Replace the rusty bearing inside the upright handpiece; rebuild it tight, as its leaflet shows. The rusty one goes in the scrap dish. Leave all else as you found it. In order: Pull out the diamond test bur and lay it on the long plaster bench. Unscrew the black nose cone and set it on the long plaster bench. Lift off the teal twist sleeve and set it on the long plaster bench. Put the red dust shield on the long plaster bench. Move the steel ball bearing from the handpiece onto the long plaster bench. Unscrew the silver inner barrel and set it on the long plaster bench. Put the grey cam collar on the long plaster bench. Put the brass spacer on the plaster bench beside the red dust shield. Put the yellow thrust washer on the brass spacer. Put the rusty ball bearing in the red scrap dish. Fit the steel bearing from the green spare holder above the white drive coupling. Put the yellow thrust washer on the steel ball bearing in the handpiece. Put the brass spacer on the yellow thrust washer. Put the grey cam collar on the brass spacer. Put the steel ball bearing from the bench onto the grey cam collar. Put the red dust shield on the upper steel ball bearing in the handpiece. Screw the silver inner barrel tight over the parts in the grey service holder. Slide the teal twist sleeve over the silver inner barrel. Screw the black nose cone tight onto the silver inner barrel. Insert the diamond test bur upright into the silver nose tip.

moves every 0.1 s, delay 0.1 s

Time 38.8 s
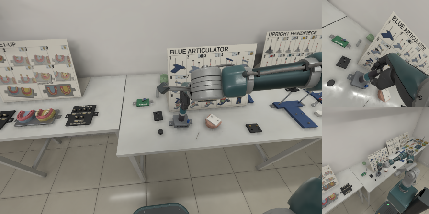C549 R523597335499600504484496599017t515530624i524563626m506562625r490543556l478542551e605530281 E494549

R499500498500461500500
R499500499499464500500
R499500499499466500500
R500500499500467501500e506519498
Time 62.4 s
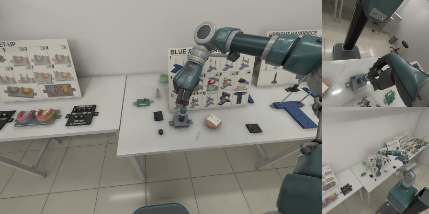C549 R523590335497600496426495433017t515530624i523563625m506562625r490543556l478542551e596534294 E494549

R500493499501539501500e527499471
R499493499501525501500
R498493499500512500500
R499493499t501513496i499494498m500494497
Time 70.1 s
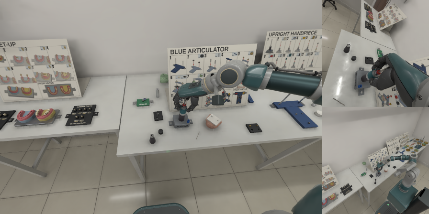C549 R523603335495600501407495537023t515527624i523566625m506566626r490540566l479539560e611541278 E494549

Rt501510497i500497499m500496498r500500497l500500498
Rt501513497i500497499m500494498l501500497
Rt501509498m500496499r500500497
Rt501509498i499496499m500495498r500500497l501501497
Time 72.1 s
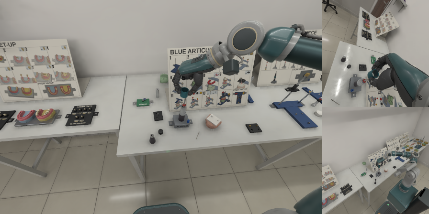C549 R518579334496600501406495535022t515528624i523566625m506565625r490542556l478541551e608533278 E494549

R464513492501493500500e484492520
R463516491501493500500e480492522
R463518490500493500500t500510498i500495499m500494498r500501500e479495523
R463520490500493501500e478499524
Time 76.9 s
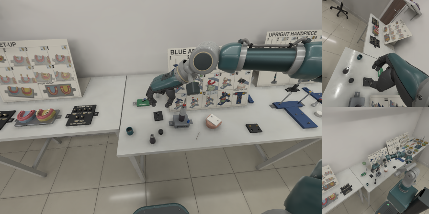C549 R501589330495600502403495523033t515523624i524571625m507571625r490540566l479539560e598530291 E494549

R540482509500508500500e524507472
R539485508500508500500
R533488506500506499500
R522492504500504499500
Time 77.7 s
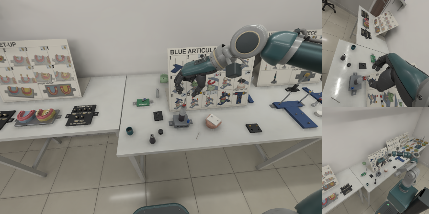C549 R523580335495600502407494537033t515523624i524571625m507571625r490540566l479539560e611535275 E494549

hold
Rt500499501i500502501
Rt500492501i499511502m499493496
Rt500480502i496523502m498481479
Rt500471499i495529499m499473460
Rt500473497i494524496m501481456
Ri494513496
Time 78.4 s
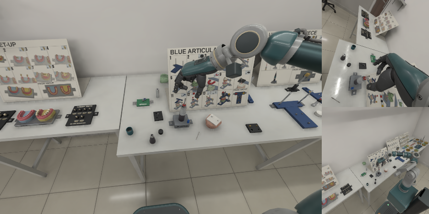C549 R523580335495600502407494537052t515505626i521593628m505551604r490540566l479539560e611535275 E494549

Ri496505498m501499490
Rm500500496
Rm500500498
R499502500499500499500t500508502i500497501
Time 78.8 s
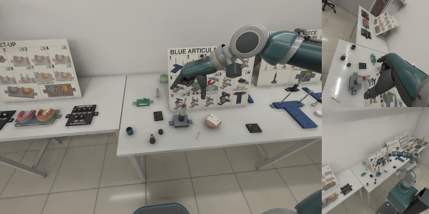C549 R523580335495600502407494537071t515488623i515606624m506544576r490540566l479539560e611535275 E494549

R498512501499500497500t500514502i500492502
R497522502498500495500t500515500i500489502
R497520500498500496500t500512496i500488501
R498512499t500510490i500489495
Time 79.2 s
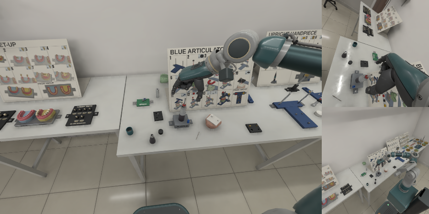C549 R523586336500600500407500537052t515502624i515596626m506544574r490540566l479539560e610535277 E494549

R499508498t501511484i500490491
R500508499t501509486i500490484e500500500
R499508499t501511491i501490486
R499508499t501511496i501490491
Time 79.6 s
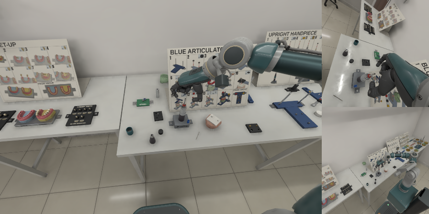C549 R523590336500600499407500538032t516515608i515581613m506544574r490540566l479539560e609536278 E494549

R499509499t501510499i501490497
R499507499t501508499i501490499
R499504499t499497500i500499499
R499502499t500497499i500500499m500500497r500500498l500500498
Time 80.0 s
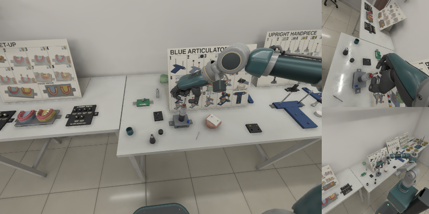C549 R522594335500600500407500538014t517527606i517569608m506544574r490540566l479539560e609537279 E494549

R499505499t500497500i500497500m500500501r500501500l500499500
R499509499t501502500m500500501r500500501
R499510499t500504501r500500501l500500501
R499509499t500504500i500498500
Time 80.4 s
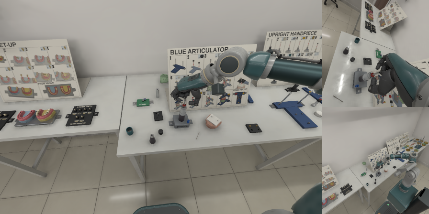C549 R522597336500600499407500538015t517524606i517566608m506543574r490540566l479538559e609537279 E494549

R500508499t500504500
R500506499t500500499i500498499m500500499
R499503499t500500499i500497499m500500497r500500498l501500498
R499502499t500498500i500500501m500501500r500500499l501500500
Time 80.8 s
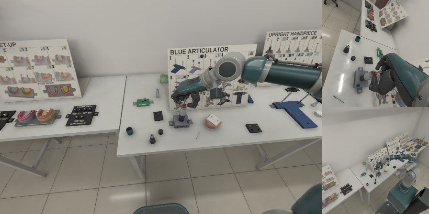C549 R523600336500600500407500538011t517527606i518564607m506543573r490540566l478539559e609539280 E494549

Rt500501500i500499500m500500499r500500499l500500499
Ri500501501m500500502r500500501l500500501
Ri500498499m500500501
Rt500502500i500497499m500500498r500500498l500500499
Rt501504500i501495500m500500501r500500501l500500501
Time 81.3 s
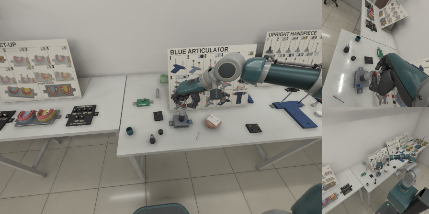C549 R523600336500600500407500538010t517529606i518563607m506544573r490540565l479539559e609539280 E494549

Rm500500501r500500501
Rt500504501i500496501
Ri500495500
Rt500503500i500495500
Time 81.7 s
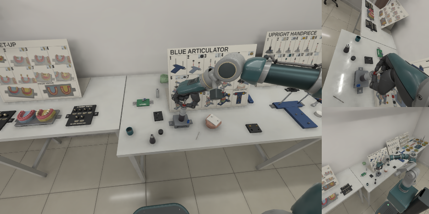C549 R523600336500600500407500538003t517533607i518559608m506543574r490540566l478539560e609539280 E494549

Rt500499499i500499499
Rt501501498i501498498m500500498r500500498l501500498
Rt500500499m500500497r500500497l501500497
Rt500502499i500497499m500500497
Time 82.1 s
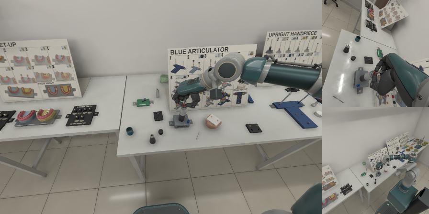C549 R523600336500600500407500538003t518533606i519558607m506544573r490540565l479539559e609539280 E494549

Rm500500497r500500497l500500498
Rm500500497l500501498
Rt500501500r500501498
hold
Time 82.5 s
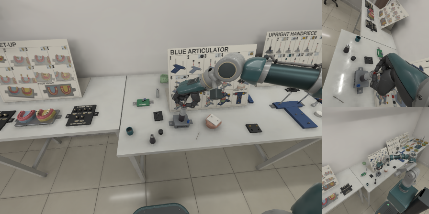C549 R523600336500600500407500538001t518534606i518558608m507544569r490540562l479540556e609539280 E494549

Rr500501499l500500499
hold
R499498499
R499495499
R499490499
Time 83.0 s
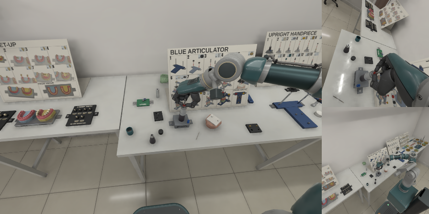C549 R523600336500600499407500538001t518534606i518558608m507544569r490541561l478540555e609539280 E494549

R499485498
R499481498
R499477499e500493497
R499477499e499491497
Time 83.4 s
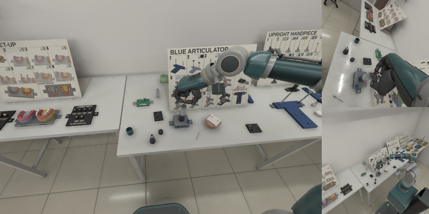C549 R523594335500600500407500538001t518534606i518557608m507544569r490541561l478540555e610538279 E494549

R499479499
R497485499t500502499i501496498
R494491499500501500500
R488497499500502500500
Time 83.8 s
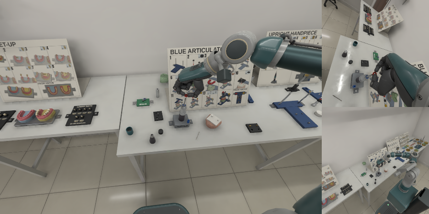C549 R522585336500600500407500538001t518534606i519557608m507543569r490541561l478540555e609534278 E494549

R482504499500503500500
R474513500500505500500
R466521500500507500500e480488521
R461527500501508500500
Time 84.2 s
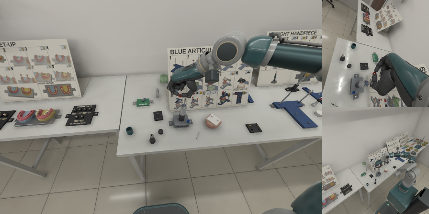C549 R513588336500600499410500543001t518534606i519557608m506543569r490541561l478540555e602530285 E494549

R459532499501509500500
R459536499500509500500
R459538500500508500500
R462540500501508500500
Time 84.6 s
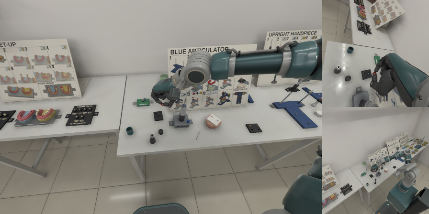C549 R499601336501600499415501553001t518534606i519557608m506543569r490541561l478540555e592527295 E494549

R468541500501507501500
R476538499501505501500
R484532499501504501500e483523516
R490524500
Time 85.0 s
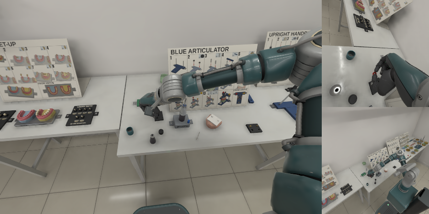C549 R484620336501600499421501561001t518534606i519557608m506544569r490541561l478540555e576536308 E494549

R496517500
R499514499
R500513499
R499512499
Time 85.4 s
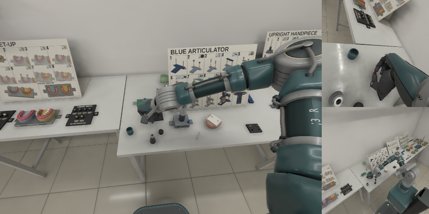C549 R483627336500600500422500562001t518534606i519557608m506543569r490541561l478540555e575540310 E494549

R499509500
R500506499
R500504499
R499503499t500501499i500498499
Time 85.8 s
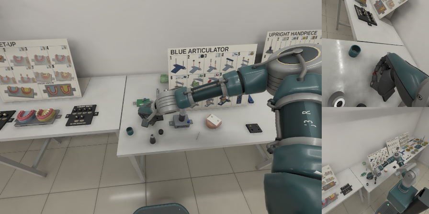C549 R483631336500600500422500562001t518534606i519557608m506543569r490541561l478540555e575544311 E494549

R499502499t499500500i500499500
Rt500499500i500501500
Rt500498500i500502500
Rt501497500i500503500
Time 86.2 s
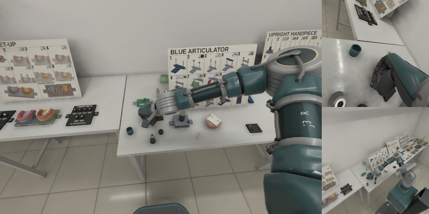C549 R483632336500600500422500562002t517533606i519557608m506544569r490541561l478540555e575544311 E494549

Rt500496500i499504500
Rt500495500i499507500m500500503r500500502l500500502
Rt500497500m500500504r500499503
Rm500500504
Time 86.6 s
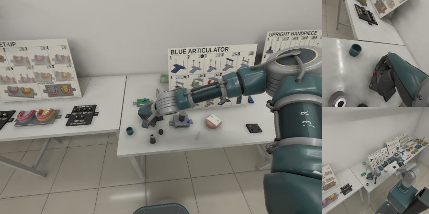C549 R483632336500600500422500562008t518529606i518562608m506543569r490541561l478540555e575544311 E494549

R500500500m500500503r500499503l500500502
hold
hold
Rl501500501
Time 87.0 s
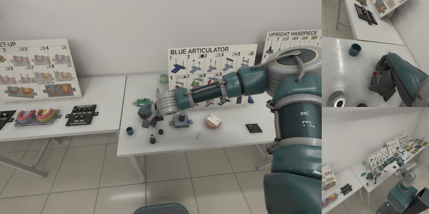C549 R483632337500600500422500562011t518528606i518566608m506543574r490540565l478540558e575545311 E494549

hold
R499499499
R499495499l500499501
R499490499
R499484499
R500481499
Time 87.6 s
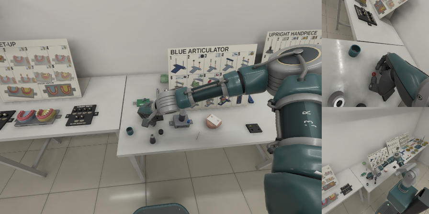C549 R483629336500600500422500562011t518528606i518566608m506543574r490540566l479539560e575542310 E494549

R500482499e500483496
R500483499i500501500
R503482499500499499500
R508478499500498499500
